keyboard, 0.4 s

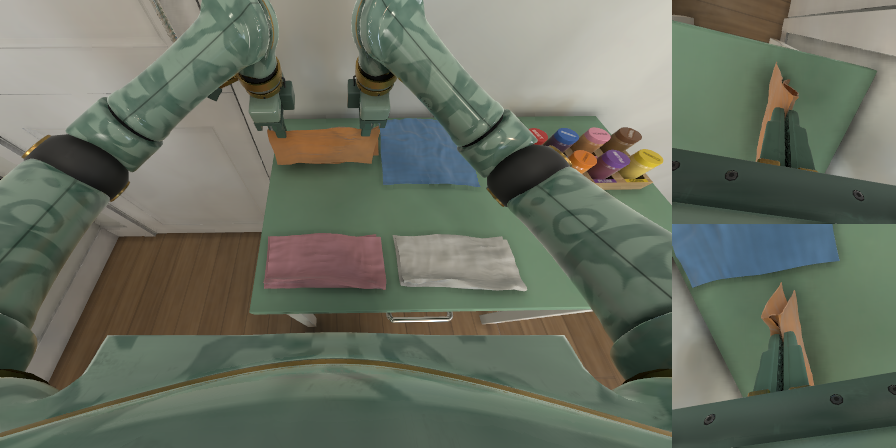R 66 337 417, 0 97 24, 1 24 -97, 3. L -121 338 413, 0 97 24, -2 -24 97, 2. Base. Head 0 62. Camera 1284, 0 88 47, 100 0 0

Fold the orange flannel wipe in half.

R> d2 f16 s29 i4 x1 L> d2 f16 s27 i4
